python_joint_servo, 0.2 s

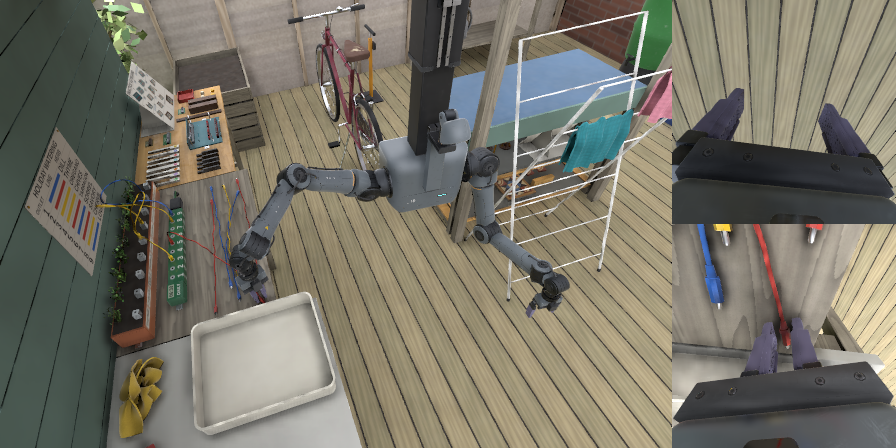R joints -15 125 -16 65 -68 49 51, 363 -732 823, 9 4 -99, -42 91 0, 22. L joints 14 4 20 84 -8 -99 -12, 494 392 442, 0 0 -100, 0 100 0, 94. Torso joints 103. Base. Camera 1153 -515 1976, -67 8 -74, 20 98 -9
right.servo_j([-0.269, 2.186, -0.281, 1.137, -1.181, 0.849, 0.892])
right.gripper.move(0.022)
left.servo_j([0.248, 0.066, 0.342, 1.470, -0.141, -1.727, -0.208])
left.gripper.move(0.094)
torso.move(0.103)
base.move(0.000, 0.000, 0.000)

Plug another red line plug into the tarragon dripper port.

right.servo_j([-0.264, 2.166, -0.276, 1.152, -1.171, 0.821, 0.905])
